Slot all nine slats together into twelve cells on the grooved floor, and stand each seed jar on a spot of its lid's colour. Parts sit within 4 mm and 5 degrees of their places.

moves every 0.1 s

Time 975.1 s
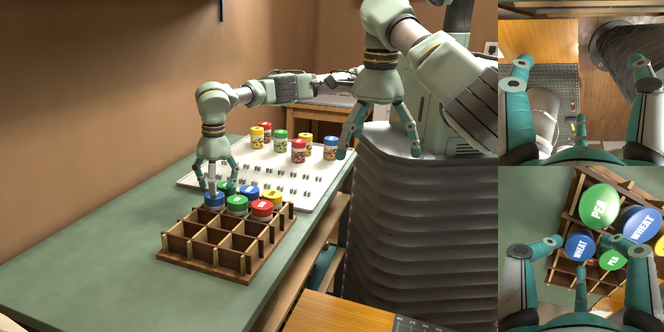C522 R477618507500600500584500446064t500460647i535520646m466520646e524564559 L559568442500600500492500600142t500582647i571459647m429459647e579534381

R519465550
R524480566
R527493576
R528498578
R529500577e522507572
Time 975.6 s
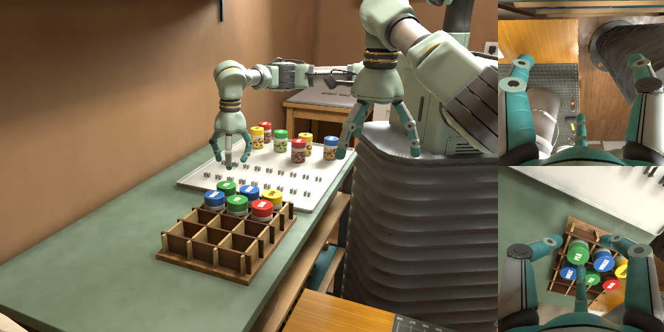C522 R487611537499600500584501446064t500460647i535520646m466520646e527560591 L559568443500600500492500600142t500582647i571459647m429459647e579534381

R529500576
R529500576
R530499576
R532499576
R535499574
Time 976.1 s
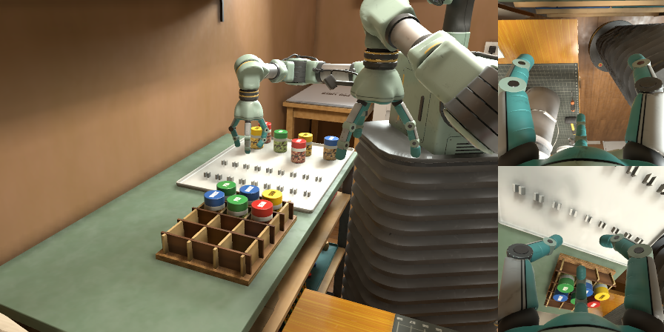C522 R500611570499600500584501446064t500460647i535520646m466520646e542561622 L559568443500600500492500600142t500582647i571459647m429459647e579534381

R539499572
R543499569
R547499566
R550499563
R555499559
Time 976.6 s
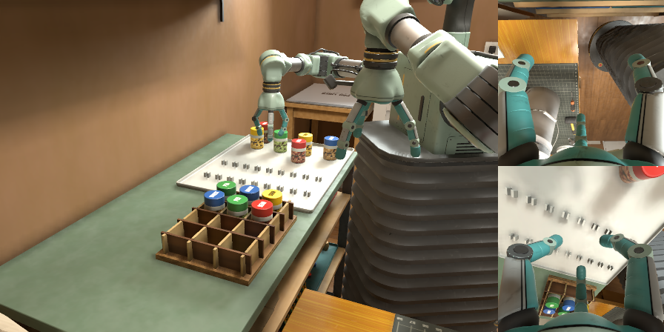C522 R520611600499600500584500446064t500460647i535520646m466520646e569559645 L559568443500600500492500600142t500582647i571459647m429459647e579534381

R559499554
R564498549
R567498544
R571498539
R573499536
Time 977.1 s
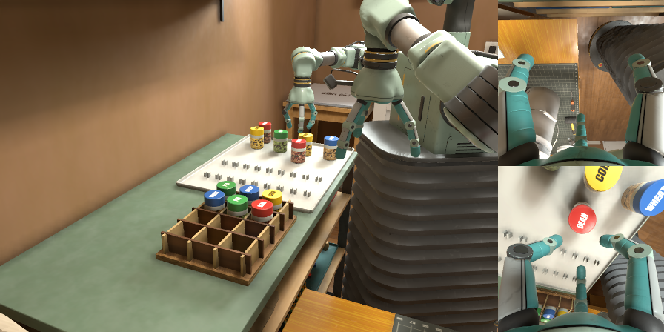C522 R549611621499600500584501446064t500460647i535520646m466520646e605553657 L559568443500600500492500600142t500582647i571459647m429459647e579534381

R574500534e587482497
R572503533e588486490
R564512529
R552521524
R533524515
